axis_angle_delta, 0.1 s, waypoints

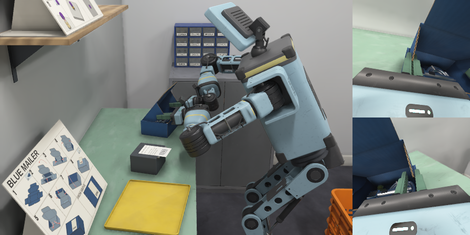R 541 -90 99, 98 -12 -17, -12 -99 -1, 20. L 557 97 100, 98 -5 -17, -5 -100 3, 2. Base. Camera 85 1665 751, 22 -90 -37, -97 -24 0

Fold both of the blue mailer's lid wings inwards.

right position: -0.4 0.0 0.2; rotation: -0.85 0.52 0.06 0.5; gripper: 2.1
left position: 0.0 -0.1 0.0; rotation: 0.97 0.23 -0.04 0.2; gripper: 0.0
base: 0.0 0.0 0.0
